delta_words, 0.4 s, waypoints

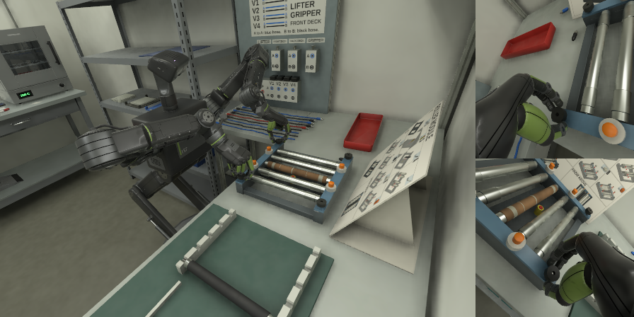R -40 480 672, -1 100 1, 92 1 -40, 25, tips 14 25 124, 24 64 125, 6 66 125, -10 43 55, -22 42 51. L 120 478 895, 0 100 1, -99 0 -10, 24, tips 16 -26 124, 25 -65 125, 6 -66 125, -10 -42 56, -22 -41 51. Base. Camera 552, -6 52 85, 99 11 0

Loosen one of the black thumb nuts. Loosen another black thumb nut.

R right 2 up 1 tipnear 1 cw 50 open 9t501497501i500508500m501505500r500497507l501497507 L down 1 away 1 cw 39 open 9t499503500i500494500m500495500r500501506l501502507 B500500500
